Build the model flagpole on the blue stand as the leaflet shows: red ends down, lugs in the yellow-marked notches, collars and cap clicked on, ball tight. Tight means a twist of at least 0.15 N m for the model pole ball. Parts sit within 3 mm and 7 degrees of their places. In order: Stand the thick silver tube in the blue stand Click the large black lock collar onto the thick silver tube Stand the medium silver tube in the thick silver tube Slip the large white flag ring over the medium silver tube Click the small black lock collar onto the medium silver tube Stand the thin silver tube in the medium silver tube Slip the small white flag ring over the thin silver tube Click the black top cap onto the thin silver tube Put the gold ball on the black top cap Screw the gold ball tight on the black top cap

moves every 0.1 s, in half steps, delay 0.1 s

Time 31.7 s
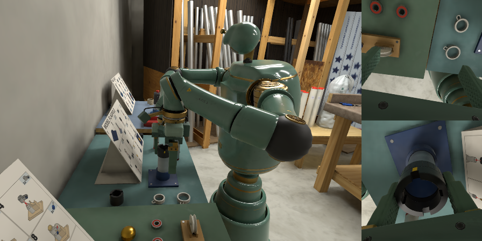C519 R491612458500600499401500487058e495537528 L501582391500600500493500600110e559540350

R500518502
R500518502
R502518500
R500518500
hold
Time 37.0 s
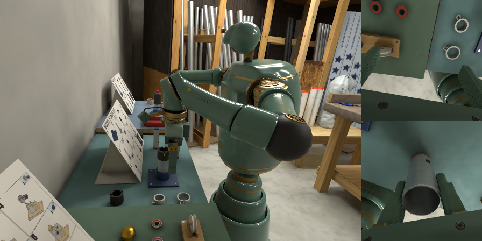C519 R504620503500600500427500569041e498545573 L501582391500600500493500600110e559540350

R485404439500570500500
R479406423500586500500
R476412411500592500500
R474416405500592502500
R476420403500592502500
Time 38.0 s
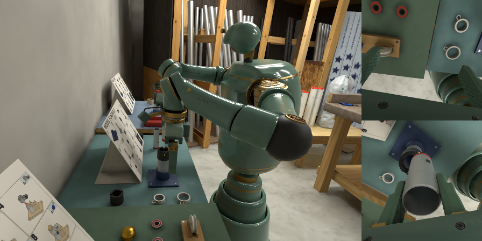C519 R493579461500600500558499582041e494530533 L501582391500600500493500600110e559540350

R496520494
hold
hold
R502500500
hold
hold
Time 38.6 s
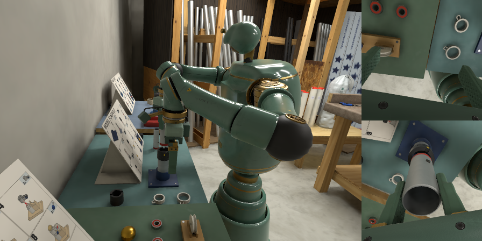C519 R492582458500600500564500577041e495532530 L501582391500600500493500600110e559540350

R500512500498500500500
R500522498
R502526500500500498500
R502524500
R502520500500500500500
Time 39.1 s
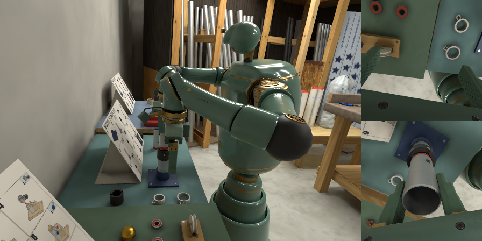C519 R492586457501600500564500577041e495535530 L501582391500600500493500600110e559540350

R500514500
R500508500
hold
hold
hold
R502514502
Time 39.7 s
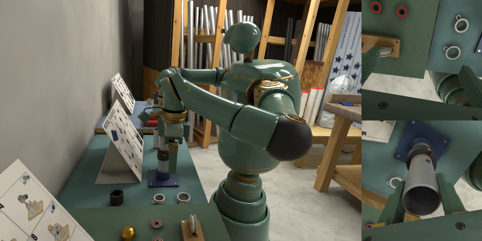C519 R492589457501600500564500577041e495537530 L501582391500600500493500600110e559540350

R502530502
R500538500
R500538500
R502532500
R502522500
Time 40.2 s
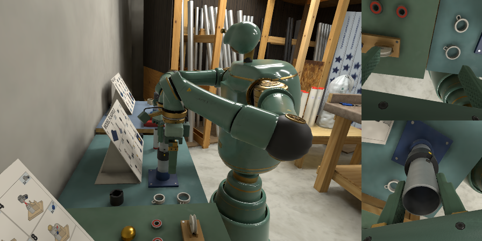C519 R492597457501600500564500577041e495542530 L501582391500600500493500600110e559540350

R500510500
R500504502
hold
hold
R500504500500500500521 L500498500500500500469
hold
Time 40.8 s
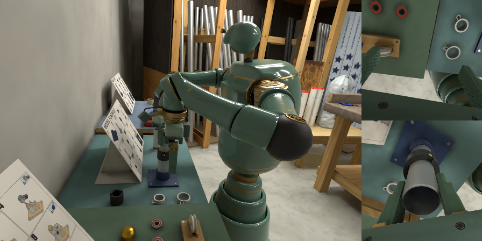C519 R492599457501600499564500577041e495544530 L501582391500600500493500600110e559540350

hold
hold
R502496502 L502502502
R502482502 L506514510500506500500
R500464502 L509528520500514500500
